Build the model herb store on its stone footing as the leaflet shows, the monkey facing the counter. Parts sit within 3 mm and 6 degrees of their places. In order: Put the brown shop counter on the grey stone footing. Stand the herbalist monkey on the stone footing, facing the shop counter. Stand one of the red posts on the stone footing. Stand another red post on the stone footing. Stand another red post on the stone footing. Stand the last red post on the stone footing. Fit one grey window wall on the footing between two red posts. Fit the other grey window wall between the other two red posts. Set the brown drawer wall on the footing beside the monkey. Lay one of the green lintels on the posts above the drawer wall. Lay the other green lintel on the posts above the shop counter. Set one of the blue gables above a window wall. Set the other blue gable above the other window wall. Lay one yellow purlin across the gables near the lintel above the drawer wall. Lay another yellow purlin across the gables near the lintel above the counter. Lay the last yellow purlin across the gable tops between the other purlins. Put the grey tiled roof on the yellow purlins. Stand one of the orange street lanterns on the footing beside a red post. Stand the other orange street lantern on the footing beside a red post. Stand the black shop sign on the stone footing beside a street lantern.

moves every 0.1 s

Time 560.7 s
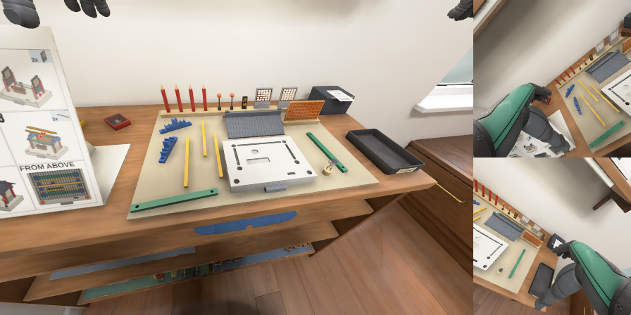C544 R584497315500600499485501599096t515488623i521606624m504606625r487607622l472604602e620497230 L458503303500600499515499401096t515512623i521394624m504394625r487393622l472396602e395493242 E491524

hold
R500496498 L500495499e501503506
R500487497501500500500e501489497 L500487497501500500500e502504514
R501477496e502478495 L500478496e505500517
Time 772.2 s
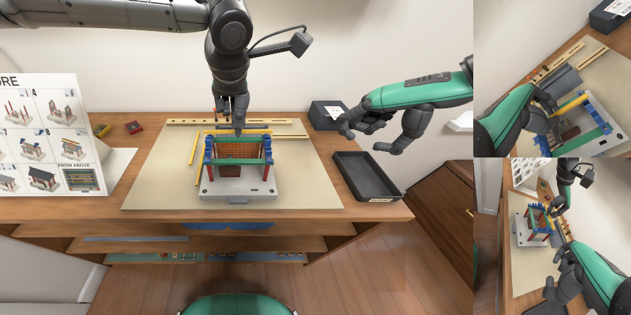C546 R559550305500600499423500563017t517525607i517570608m506544574r490540566l479539559e628529229 L500559328500598479501479402004t515465624i524446625m506445625r490458556l478458551e420501283 E500533

hold
hold
hold
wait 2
L500501500500499500500
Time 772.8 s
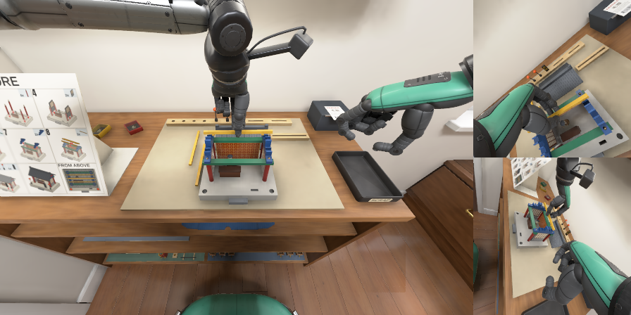C546 R559550305500600499423500563017t517525607i517570608m506544574r490540566l479539559e628529229 L500559328501598479501479402004t515465624i524446625m506445625r490458556l478458551e420501283 E500533

L500503500499498501500
L500505501499498502500
L500506501499498502500
L500505500
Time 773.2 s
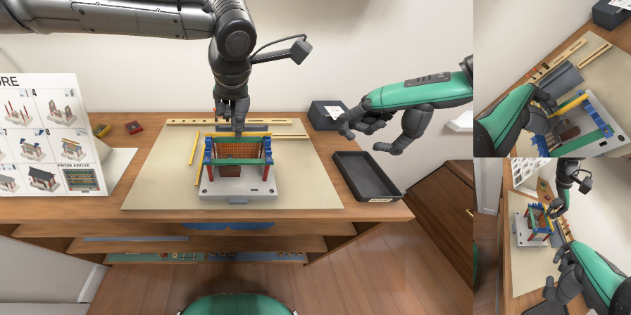C546 R559550305500600499423500563017t517525607i517570608m506544574r490540566l479539559e628529229 L500561328499598478504478403004t515465624i524446625m506445625r490458556l478458551e421501283 E500533

L501504500
hold
L500501501
L500500502
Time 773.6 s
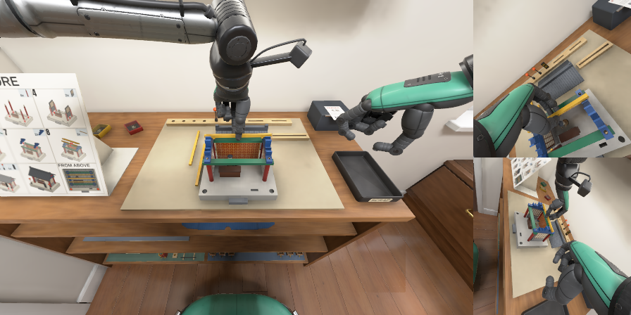C546 R559550305500600499423500563017t517525607i517570608m506544574r490540566l479539559e628529229 L500562329499598478504478403004t515465624i524446625m506445625r490458556l478458551e422502284 E500533

L500500502501500500500
L500500499505500500500
L500500497510500500500
L500501495514500500500
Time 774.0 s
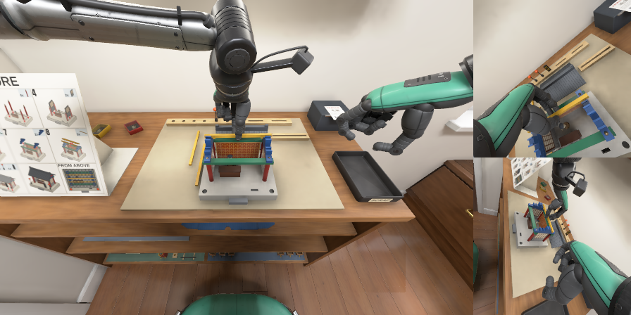C546 R559550305500600499423500563017t517525607i517570608m506544574r490540566l479539559e628529229 L500562329499599488504488401004t515465624i524446625m506445625r490458556l478458551e421501283 E500533

L500501495514500501500
L500500497509500501500
L500500499503500500500
hold
